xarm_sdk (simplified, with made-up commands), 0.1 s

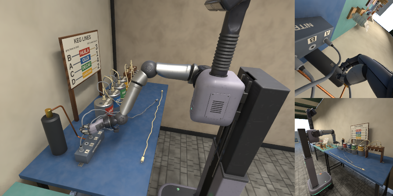R 647 61 169, 95 -21 -23, 21 98 -1, 9, tips 13 28 104, 20 51 106, 6 48 105, -8 36 47. Base. Camera 232 651 726, 13 -87 -48, -98 -18 5
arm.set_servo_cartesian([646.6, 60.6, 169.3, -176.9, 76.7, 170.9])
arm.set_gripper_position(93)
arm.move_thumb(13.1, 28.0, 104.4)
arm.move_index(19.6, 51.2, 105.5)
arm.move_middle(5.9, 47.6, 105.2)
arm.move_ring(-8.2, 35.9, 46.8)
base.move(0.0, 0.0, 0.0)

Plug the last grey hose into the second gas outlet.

arm.set_servo_cartesian([640.4, 62.5, 121.8, -167.8, 82.2, 180.3])
arm.set_gripper_position(0)
arm.move_thumb(14.4, 44.1, 99.3)
arm.move_index(18.3, 42.1, 102.5)
arm.move_middle(4.6, 40.4, 102.2)
arm.move_ring(-8.2, 36.0, 46.8)
base.move(0.1, 0.0, 0.0)
